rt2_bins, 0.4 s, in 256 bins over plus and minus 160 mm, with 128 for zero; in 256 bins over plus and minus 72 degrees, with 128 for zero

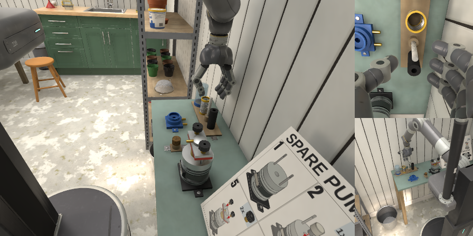R 684 114 152, 4 0 -100, 100 -7 4, 50, tips 0 -37 176, 30 36 178, 0 36 178, -30 36 178. Base. Camera 394 -486 481, 21 78 -59, 97 -22 6

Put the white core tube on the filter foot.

0 132 126 105 128 128 128 171 128 128 128 128 128 128 128 128 128 128 128 128 128 128 128
